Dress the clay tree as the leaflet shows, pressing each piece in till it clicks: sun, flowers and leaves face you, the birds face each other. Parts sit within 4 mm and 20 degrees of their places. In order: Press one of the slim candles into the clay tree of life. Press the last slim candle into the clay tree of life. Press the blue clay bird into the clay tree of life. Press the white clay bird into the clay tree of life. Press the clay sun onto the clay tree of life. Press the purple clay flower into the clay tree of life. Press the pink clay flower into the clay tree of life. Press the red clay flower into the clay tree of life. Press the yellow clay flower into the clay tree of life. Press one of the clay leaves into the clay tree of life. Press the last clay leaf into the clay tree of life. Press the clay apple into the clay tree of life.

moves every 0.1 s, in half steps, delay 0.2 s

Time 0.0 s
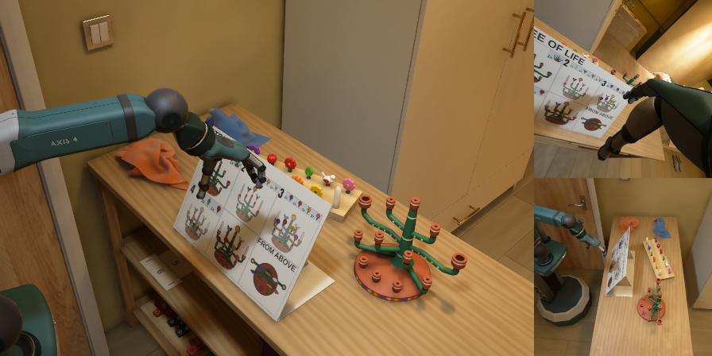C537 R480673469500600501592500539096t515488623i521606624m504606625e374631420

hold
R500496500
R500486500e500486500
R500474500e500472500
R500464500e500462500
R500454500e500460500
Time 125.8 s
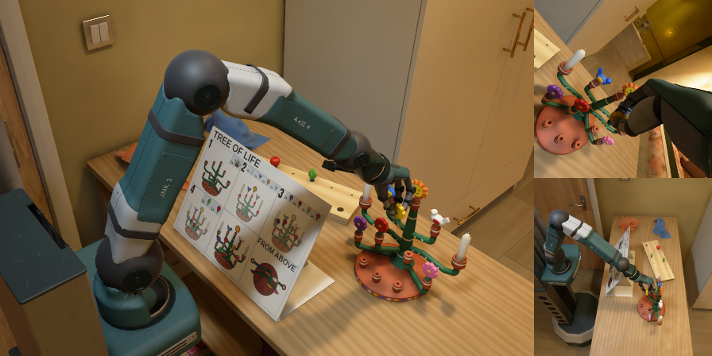C537 R574702480523596488578489562008t515536624i521557625m504559625e476602438

R521540501
R512528503t501509497i499492497m501497499
R509520505t501507498i499493498
R504512505
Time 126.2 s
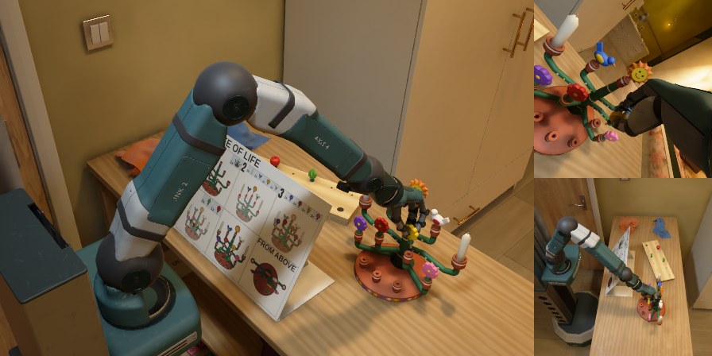C537 R579711480524596488579488561008t515536624i521557625m504559625e484606441

Rt501508498i500494498
R498500499
hold
hold
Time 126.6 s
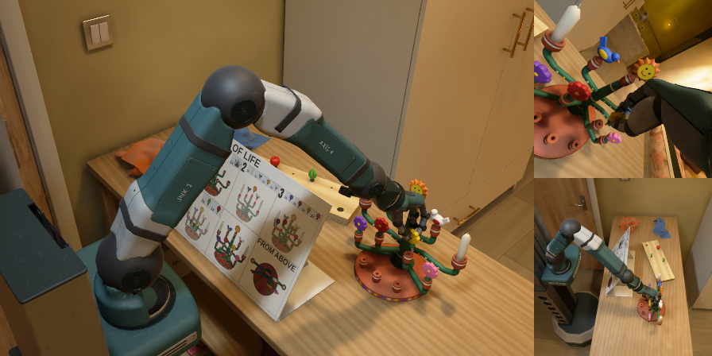C537 R580713480524596488579488561008t515535624i521557625m505559625e485607441

hold
R498498503503504502500
R497500505506508506500
R498504503506506506500
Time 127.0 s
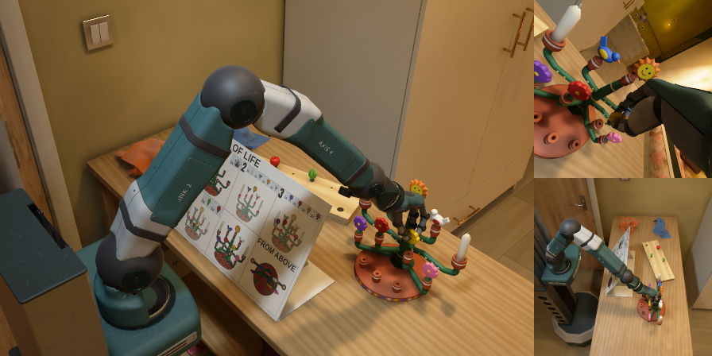C537 R579713481523597489580488559008t515535624i522557625m505559625e485607441

R499510502
R500516500
R500518500
R503516499498498499500
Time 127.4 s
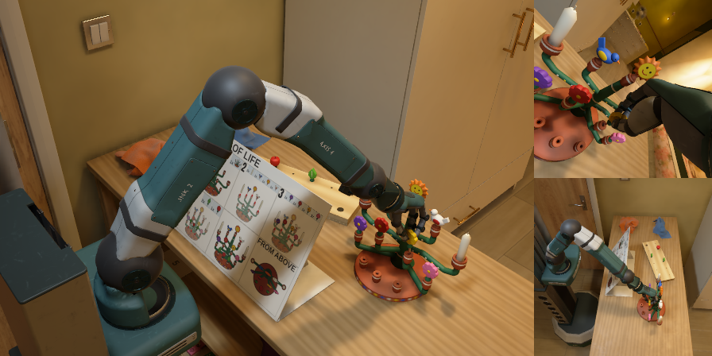C537 R579715481521597490581489557008t515535624i522557625m505559625e486608442

R507510500496494495500
R508508498494494494500
R505510499495494497500
R504514500
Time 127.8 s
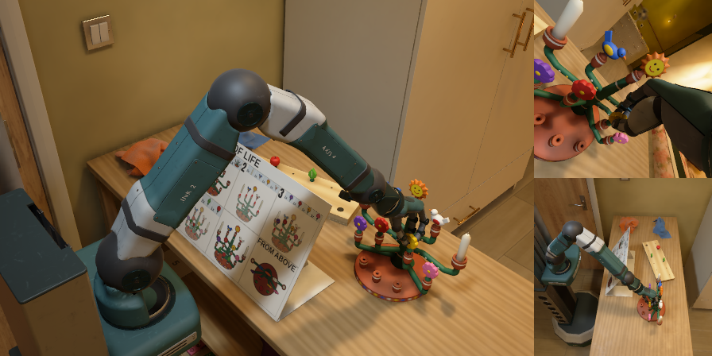C537 R580718481523597488579488560008t515535624i522557625m505559625e488610442

R502514501
R500512500
R501514498t503510497i499494498
R501512498t503512496i499493497
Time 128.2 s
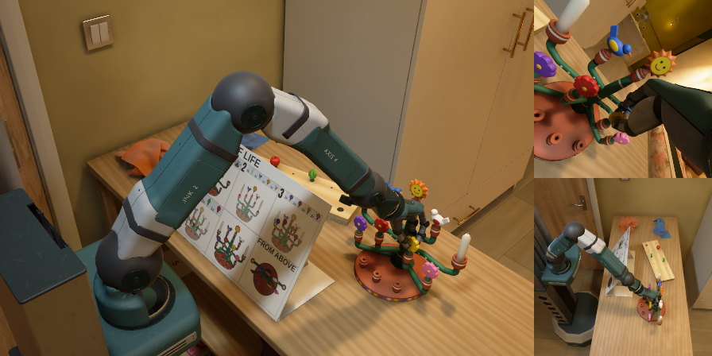C537 R581720481524596488578488561008t515535624i522556625m505559625e489611443

Rt503513496i499492497
Rm500496499
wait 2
R502502501
R500494500500500500500
R500494500
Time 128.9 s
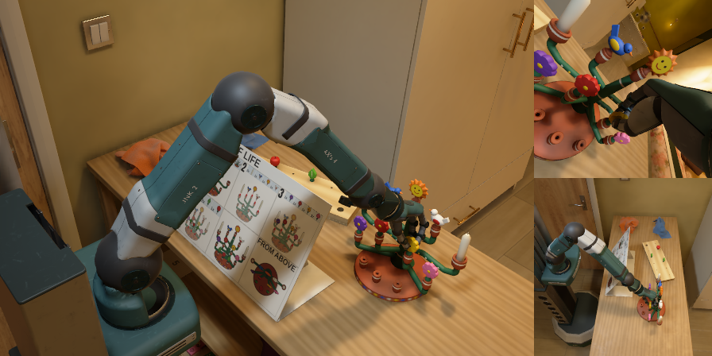C537 R581720481524596488578489561008t515535624i521557625m505559625e489611443

R500494500
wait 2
Rt501506498i500496498m500498499
R500492500t500501500i500501500m500501500
R498482496t500498500i500502500m500502500
R491470492t500497500i500504500m500504500
